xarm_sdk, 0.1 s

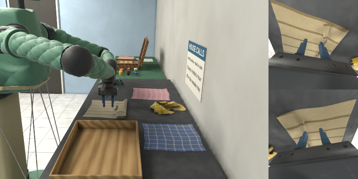R 565 -79 908, 0 10 -99, -100 0 0, 41. L 564 86 907, 1 -11 -99, 100 0 0, 41. Base. Camera 720 -1458 1431, 0 96 -29, 100 0 2
right.set_servo_cartesian([565.5, -79.4, 907.7, -179.9, 6.0, -89.9])
right.set_gripper_position(315)
left.set_servo_cartesian([563.9, 86.1, 906.9, 179.7, 6.3, 90.2])
left.set_gripper_position(315)
base.move(0.0, 0.0, 0.0)

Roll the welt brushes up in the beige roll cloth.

right.set_servo_cartesian([516.4, -84.1, 907.6, -180.1, 3.4, -89.6])
right.set_gripper_position(292)
left.set_servo_cartesian([514.8, 91.9, 907.0, 180.0, 3.6, 90.2])
left.set_gripper_position(291)
